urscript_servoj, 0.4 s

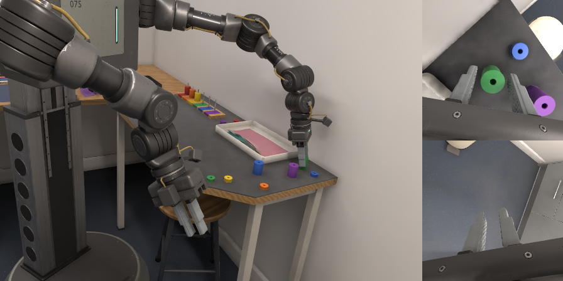R joints 93 24 -123 102 -46 -33 65, 608 -177 91, 52 5 -85, 84 10 53, 21. L joints 85 39 -119 62 -47 2 126, 655 445 32, 26 3 -97, 14 -99 0, 47. Torso joints 737. Base. Camera 918 -718 563, -44 81 -40, 85 51 10
servoj([1.6283, 0.4248, -2.1417, 1.7740, -0.8039, -0.5682, 1.1367]) # right
rq_move(207) # right
servoj([1.4794, 0.6789, -2.0725, 1.0834, -0.8210, 0.0321, 2.2073]) # left
rq_move(146) # left
set_torso([0.737])
set_base([0.000, 0.000, 0.0000])

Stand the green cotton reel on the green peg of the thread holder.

servoj([1.6278, 0.4253, -2.1419, 1.7725, -0.8026, -0.5670, 1.1349]) # right
servoj([1.4692, 0.6777, -2.0711, 1.0779, -0.8130, 0.0284, 2.2045]) # left
set_base([0.000, 0.000, 0.0001])
